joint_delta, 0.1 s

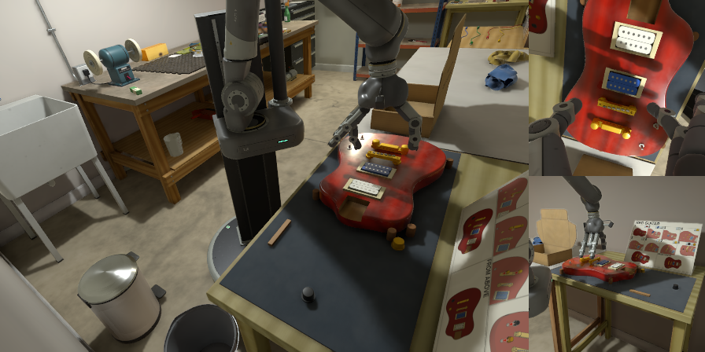R joints -65 5 -23 119 -15 57 155, 401 301 980, 12 6 -99, -61 -78 -12, 113, tips 0 -73 176, 30 124 157, 0 63 178, -30 125 157. Torso joints 674. Base. Camera 995 -121 1386, -81 13 -58, 24 96 -11

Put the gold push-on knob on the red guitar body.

R538501485505537443437482t500507499i500500500m500488500r500500500
